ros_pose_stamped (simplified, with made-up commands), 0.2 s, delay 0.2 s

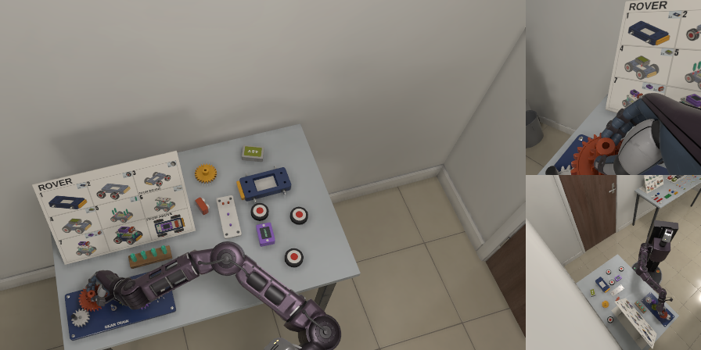R 684 66 99, 38 53 -75, 82 -58 1, 17, tips 12 19 105, 20 48 105, 6 49 105, -9 36 47, -18 35 43. Base. Camera 32 224 1646, 26 -43 -87, -84 -55 2
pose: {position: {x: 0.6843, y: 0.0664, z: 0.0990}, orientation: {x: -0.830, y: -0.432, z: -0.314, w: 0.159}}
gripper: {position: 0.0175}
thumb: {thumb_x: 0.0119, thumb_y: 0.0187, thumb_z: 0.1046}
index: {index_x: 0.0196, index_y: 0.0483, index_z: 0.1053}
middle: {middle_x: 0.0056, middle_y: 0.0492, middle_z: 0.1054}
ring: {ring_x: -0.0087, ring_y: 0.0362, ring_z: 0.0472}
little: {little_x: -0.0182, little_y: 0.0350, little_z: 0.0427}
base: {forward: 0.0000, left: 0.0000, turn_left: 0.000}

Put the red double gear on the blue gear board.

pose: {position: {x: 0.6836, y: 0.0667, z: 0.0921}, orientation: {x: -0.839, y: -0.428, z: -0.305, w: 0.143}}
gripper: {position: 0.0020}
thumb: {thumb_x: 0.0125, thumb_y: 0.0274, thumb_z: 0.1032}
index: {index_x: 0.0189, index_y: 0.0448, index_z: 0.1041}
middle: {middle_x: 0.0052, middle_y: 0.0444, middle_z: 0.1034}
ring: {ring_x: -0.0088, ring_y: 0.0365, ring_z: 0.0471}
little: {little_x: -0.0176, little_y: 0.0342, little_z: 0.0433}
base: {forward: -0.0002, left: -0.0001, turn_left: 0.000}
